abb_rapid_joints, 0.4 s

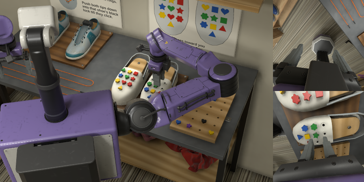R joints 141 79 36 117 64 99 -52, 435 -373 112, 3 -2 -100, 83 -56 4, 29. L joints 151 38 44 112 -22 -91 76, 439 176 246, 0 0 -100, 0 -100 0, 94. Torso joints 700. Base. Camera -782 -146 1263, 71 -8 -70, -15 -99 -4
T_ROB_R: MoveAbsJ [140.8,78.9,36.1,116.9,63.8,98.7,-52.4], vmax, fine, tool0;
T_ROB_R: g_MoveTo 29.4;
T_ROB_L: MoveAbsJ [150.7,38.4,43.6,112.0,-21.8,-90.8,76.1], vmax, fine, tool0;
T_ROB_L: g_MoveTo 94.0;
Set_torso [700.0];
Set_base [0.0,0.0,0.0];

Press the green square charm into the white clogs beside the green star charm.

T_ROB_R: MoveAbsJ [146.7,98.6,35.1,110.7,45.0,115.3,-78.4], vmax, fine, tool0;
T_ROB_L: MoveAbsJ [150.7,38.5,43.5,112.0,-21.9,-90.8,76.0], vmax, fine, tool0;
Set_base [0.3,0.1,0.0];
